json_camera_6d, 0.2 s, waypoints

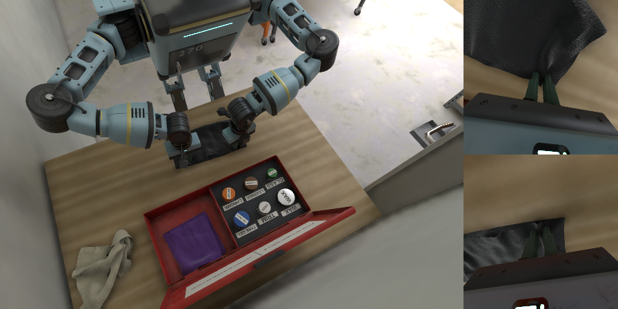R -166 16 941, -4 46 89, -92 32 -21, 12. L 21 -37 976, -4 45 89, 83 -49 28, 11. Base. Camera 1690, 5 -45 -89
{"right": {"position": [-0.166, 0.016, 0.941], "rotation": [0.383, 0.827, -0.412, -0.923, 0.324, -0.208], "gripper": 0.012}, "left": {"position": [0.021, -0.037, 0.976], "rotation": [-0.562, -0.750, 0.348, 0.826, -0.487, 0.285], "gripper": 0.011}, "base": [0.000, 0.000, 0.000]}

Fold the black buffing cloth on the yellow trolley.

{"right": {"position": [-0.172, 0.019, 0.941], "rotation": [0.381, 0.827, -0.414, -0.924, 0.321, -0.209], "gripper": 0.021}, "left": {"position": [0.025, -0.038, 0.980], "rotation": [-0.562, -0.750, 0.348, 0.826, -0.488, 0.283], "gripper": 0.020}, "base": [0.000, 0.000, 0.000]}
